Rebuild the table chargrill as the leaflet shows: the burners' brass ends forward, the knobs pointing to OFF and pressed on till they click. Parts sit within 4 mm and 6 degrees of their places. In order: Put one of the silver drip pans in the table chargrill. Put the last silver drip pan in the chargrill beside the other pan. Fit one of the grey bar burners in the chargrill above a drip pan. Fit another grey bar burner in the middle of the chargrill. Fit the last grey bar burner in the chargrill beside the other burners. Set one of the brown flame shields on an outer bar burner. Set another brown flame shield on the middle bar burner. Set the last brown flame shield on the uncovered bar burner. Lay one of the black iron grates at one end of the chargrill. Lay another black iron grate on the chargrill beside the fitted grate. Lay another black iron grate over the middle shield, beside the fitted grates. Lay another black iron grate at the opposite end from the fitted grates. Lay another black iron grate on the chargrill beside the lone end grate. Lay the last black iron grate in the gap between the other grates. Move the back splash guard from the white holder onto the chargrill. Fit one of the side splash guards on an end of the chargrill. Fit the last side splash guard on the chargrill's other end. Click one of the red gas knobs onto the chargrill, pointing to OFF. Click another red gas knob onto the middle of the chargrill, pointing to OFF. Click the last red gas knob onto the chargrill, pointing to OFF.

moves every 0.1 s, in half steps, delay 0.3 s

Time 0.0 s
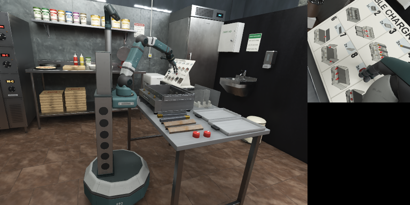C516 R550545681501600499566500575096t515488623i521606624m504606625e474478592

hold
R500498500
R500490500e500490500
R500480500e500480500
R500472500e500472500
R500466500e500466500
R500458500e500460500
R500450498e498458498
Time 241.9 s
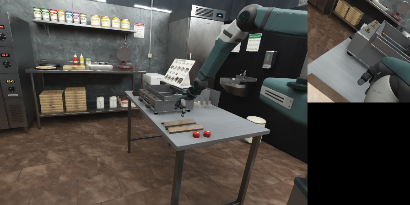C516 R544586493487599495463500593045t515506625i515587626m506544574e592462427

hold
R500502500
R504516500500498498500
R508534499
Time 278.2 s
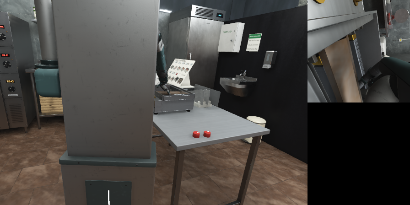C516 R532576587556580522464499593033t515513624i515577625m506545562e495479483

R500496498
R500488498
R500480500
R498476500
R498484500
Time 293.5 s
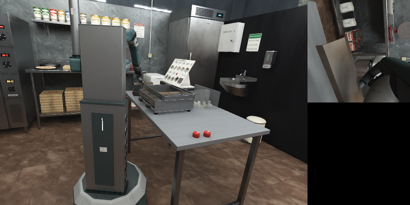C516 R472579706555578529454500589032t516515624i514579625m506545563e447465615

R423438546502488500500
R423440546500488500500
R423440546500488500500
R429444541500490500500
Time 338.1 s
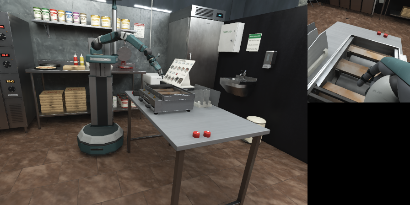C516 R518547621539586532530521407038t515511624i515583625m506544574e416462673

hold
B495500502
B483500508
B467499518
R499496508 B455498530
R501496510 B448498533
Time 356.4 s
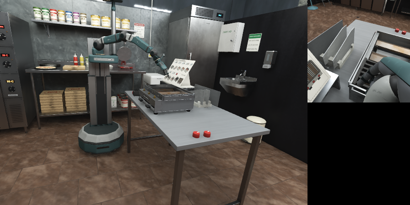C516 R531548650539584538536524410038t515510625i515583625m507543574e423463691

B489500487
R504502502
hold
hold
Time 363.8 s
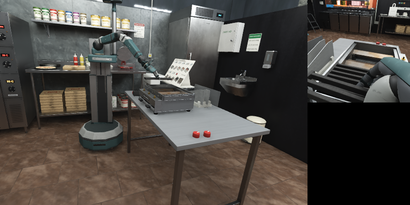C516 R513553638558579519530501405027t514518624i514575625m507545563e411463694

hold
hold
hold
R498494502
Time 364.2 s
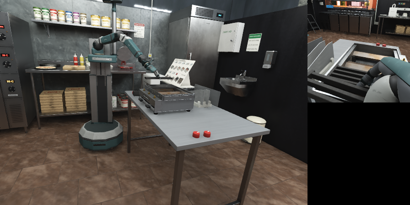C516 R513553637558579519530500405027t514518624i514575625m507545563e411463694

hold
hold
hold
B504500495
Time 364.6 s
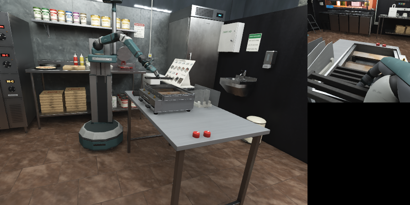C516 R513553637558579519530500405027t514518624i514575625m507545563e411463694

B514500481
R494496495 B528499464
B540498450
R495496491 B545498445
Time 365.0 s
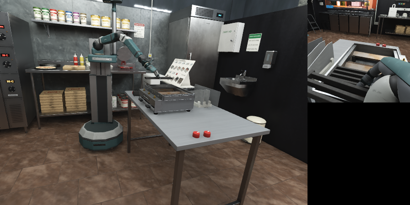C516 R513552636558579518530500404027t514518624i514575625m507545563e410463693

B542498448
B533499458
B520500476
R501492508 B509500495
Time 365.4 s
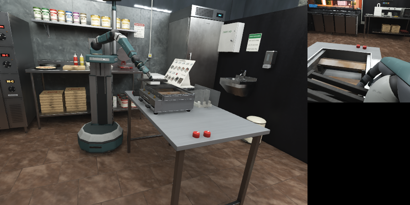C516 R496553597560579510516500401027t515518624i514575625m507545563e403462669

R503492510 B509500513
B518501530
B529501547
R500500496 B537502558
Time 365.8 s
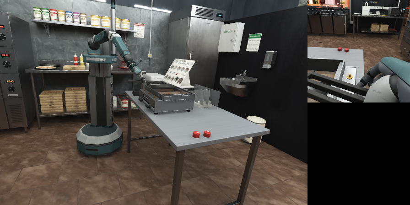C516 R485553575561579505508500400027t514518624i514575625m507545563e397462654

B542502566
B543503569
B541503567
R498494502 B536502558
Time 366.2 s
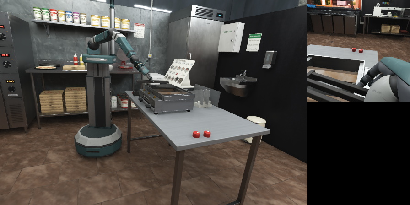C516 R503552584560579513521500402027t514518624i514575625m507545563e406463651

B529501544
R496492502 B520501531
R496492500 B509501515
R494492497
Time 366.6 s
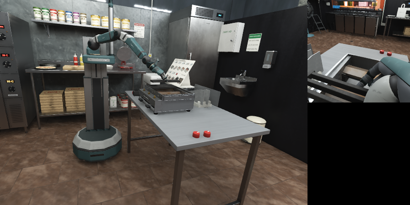C516 R529553601556579524539500408027t514518624i514575625m507545563e421463648

R494492499
hold
hold
hold
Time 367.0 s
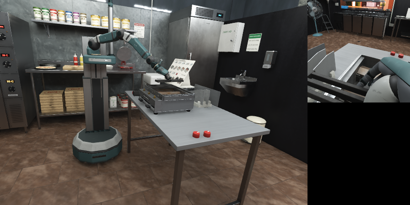C516 R536553607555579527544500410027t514518624i514575625m507545563e426463647

hold
R490496485500502500500 B500500500
R483498468500506498500
R479500453500508498500
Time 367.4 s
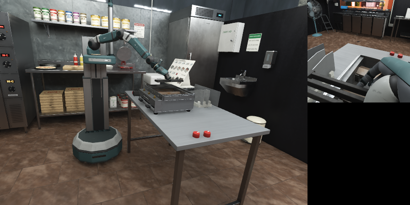C516 R536553606555579527544500410027t514518624i514575625m507545563e425463647

R476502447500508498500
R477510451498508498500
R480520462498506498500
R488524479
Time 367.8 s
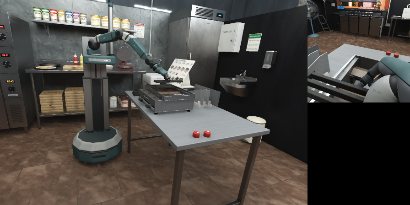C516 R533553600556579525541500409027t514518624i514575625m507545563e424463644

R493522489500502500500
R496510496
R496500500
hold
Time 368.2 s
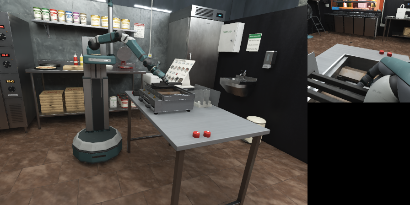C516 R530558592558578522537499407027t514518624i514575625m507545563e424467641

hold
R498506500
R500516500500498502500
R500522500
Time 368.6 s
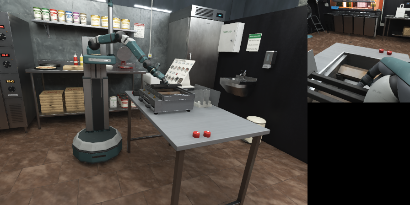C516 R530560592558578522537499407027t514518624i514575625m507545563e424469640

R498518500500500500500
R496516500
R496512500
hold
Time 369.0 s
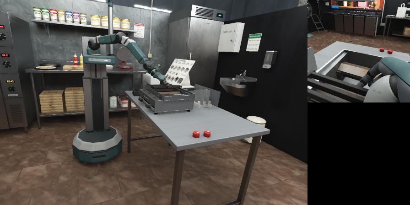C516 R530564592557579523537500407027t514518624i514575625m507545563e424472640

R498496500
hold
hold
R500498502t502516497i503484497
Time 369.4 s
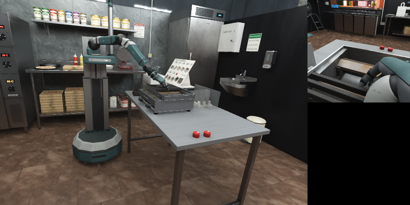C516 R530568592557579523537500407027t514518624i514575625m507545563e425475640

Rt501500500i500499500
Rt500498500i500502500
hold
hold
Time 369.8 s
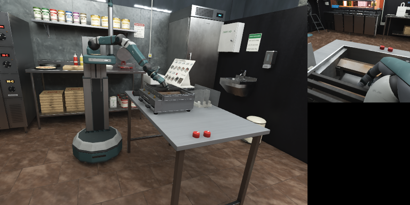C516 R530568592557579523537499407028t514517624i514576625m507545563e425475640

R498502500
Rt501505500i502496500m500499511
Rt501509499i502491499m500499509
Rt501514498i502487498m500500503
Rt501512498m500500497
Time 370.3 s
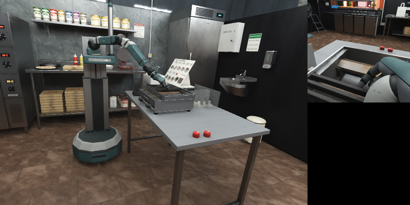C516 R530567592558579522537499407031t514515624i514578625m507545563e425475640

Rt501511499i501489499
R500502500t501509499i501491499m500500497
Rt501508499i501492499m500500497
Rt500507499i500494499m500500497
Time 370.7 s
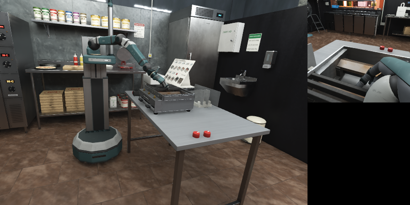C516 R530567592557579522537499407027t515517624i515576625m507544569e425475640

Rt500505500i500495500m500501498
Rm500501500
Rm500500502
R502500498506504503500t500504499i501495499
R504498498513508505500i501497499m500500502
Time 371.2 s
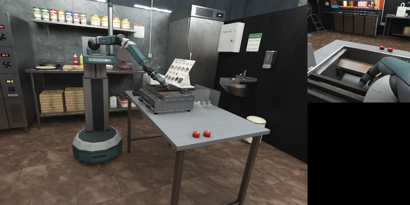C516 R530567592558579522537499407028t515517624i515577625m507544564e425475640

R504496498521512506500t501503500m500500502
R504494498523516509500t502506500i500496500m500500503
R504494498523516509500t502510499i500492499m500500501
R504496498519514508500t502513498i501488499m500500498
